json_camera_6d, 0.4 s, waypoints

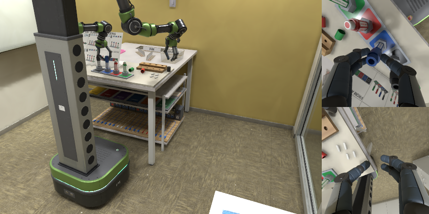R 69 -347 1804, -2 90 45, 75 31 -59, 24, tips 0 -21 145, 12 20 147, -12 20 147. L -423 -380 1971, 22 84 50, -94 32 -13, 22, tips 0 20 145, 12 -20 146, -12 -19 147. Base. Camera 1437, 2 -89 -45
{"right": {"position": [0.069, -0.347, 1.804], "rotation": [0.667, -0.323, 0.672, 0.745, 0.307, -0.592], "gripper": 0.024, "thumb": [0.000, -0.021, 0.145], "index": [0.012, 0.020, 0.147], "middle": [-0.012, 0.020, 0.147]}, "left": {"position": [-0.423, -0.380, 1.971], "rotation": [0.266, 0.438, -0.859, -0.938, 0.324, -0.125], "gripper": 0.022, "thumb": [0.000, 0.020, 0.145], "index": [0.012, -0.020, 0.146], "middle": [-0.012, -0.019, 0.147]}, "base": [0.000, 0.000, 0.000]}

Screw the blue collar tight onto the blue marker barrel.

{"right": {"position": [0.069, -0.347, 1.804], "rotation": [0.667, -0.323, 0.672, 0.745, 0.307, -0.592], "gripper": 0.024, "thumb": [0.000, -0.021, 0.145], "index": [0.012, 0.020, 0.146], "middle": [-0.012, 0.020, 0.147]}, "left": {"position": [-0.423, -0.381, 1.974], "rotation": [-0.671, 0.318, -0.670, -0.724, -0.086, 0.684], "gripper": 0.007, "thumb": [0.000, 0.009, 0.141], "index": [0.012, -0.012, 0.144], "middle": [-0.012, -0.010, 0.143]}, "base": [0.000, 0.000, 0.000]}
